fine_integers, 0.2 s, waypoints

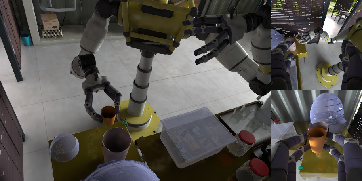R 729 -138 189, 73 58 -35, 58 -81 -12, 65, tips 29 -44 234, 29 46 234, -29 40 234, -29 -39 234. L 441 201 539, 13 -86 -49, -96 -23 15, 202, tips 29 117 235, 29 -117 234, -29 -117 234, -29 117 234. Camera 1330 -10 932, -74 -2 -67, -15 98 15
72860,-13771,18906,-21893,-6056,-14493,6454,2946,-4395,23391,2948,4619,23418,-2948,3961,23433,-2948,-3883,23406,44146,20138,53855,18043,-12993,9119,20170,2948,11687,23452,2948,-11690,23448,-2948,-11690,23448,-2948,11689,23448

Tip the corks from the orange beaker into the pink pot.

74453,-11003,21906,-21508,-7091,-10230,5090,2947,-3675,23216,2948,3506,23170,-2948,2938,23211,-2948,-2771,23083,44165,20173,53848,18037,-12978,9121,20170,2948,11687,23452,2948,-11690,23448,-2948,-11691,23447,-2948,11689,23448
